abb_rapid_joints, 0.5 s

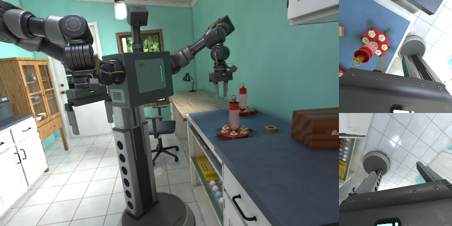R joints -3 120 8 135 -71 24 142, 316 -471 310, 0 0 -100, 0 -100 0, 110. L joints 124 25 -114 120 -66 21 -29, 450 172 288, 0 0 -100, -55 -84 0, 38. Torso joints 771. Base. Camera 893 -768 481, -63 73 -25, 77 63 -10
T_ROB_R: MoveAbsJ [-2.6,119.6,7.7,134.8,-71.0,23.6,141.6], vmax, fine, tool0;
T_ROB_R: g_MoveTo 110.0;
T_ROB_L: MoveAbsJ [123.5,24.6,-114.3,120.5,-66.3,21.5,-29.4], vmax, fine, tool0;
T_ROB_L: g_MoveTo 37.7;
Set_torso [771.4];
Set_base [0.0,0.0,0.0];

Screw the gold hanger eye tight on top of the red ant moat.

Stop;
